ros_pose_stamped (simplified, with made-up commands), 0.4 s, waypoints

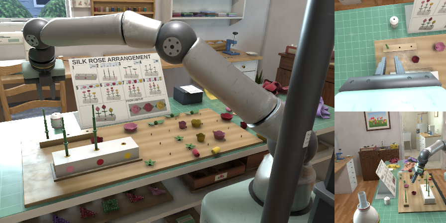R 548 523 221, 43 0 -90, 0 -100 0, 23. Camera -359 564 526, 82 -43 -39, -45 -89 3
pose: {position: {x: 0.5485, y: 0.5235, z: 0.2214}, orientation: {x: 0.975, y: 0.000, z: 0.221, w: 0.000}}
gripper: {position: 0.0232}

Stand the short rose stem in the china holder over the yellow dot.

pose: {position: {x: 0.6117, y: 0.5375, z: 0.1846}, orientation: {x: 0.954, y: 0.004, z: 0.300, w: 0.001}}
